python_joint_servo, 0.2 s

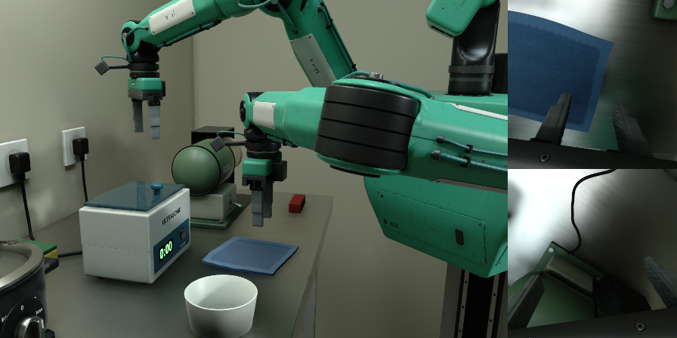R joints 140 -11 118 98 42 74 113, 491 -519 204, 0 0 -100, 0 -100 0, 110. L joints 102 -12 -89 95 -78 87 -122, 360 -214 62, 0 0 -100, -76 -65 0, 46. Torso joints 545. Camera 820 516 351, -50 -84 -22, -86 51 1
right.servo_j([2.440, -0.193, 2.059, 1.705, 0.727, 1.294, 1.975])
right.gripper.move(0.110)
left.servo_j([1.786, -0.212, -1.560, 1.666, -1.366, 1.518, -2.136])
left.gripper.move(0.046)
torso.move(0.545)

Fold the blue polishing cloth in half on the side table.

left.servo_j([1.754, -0.221, -1.594, 1.678, -1.409, 1.490, -2.190])
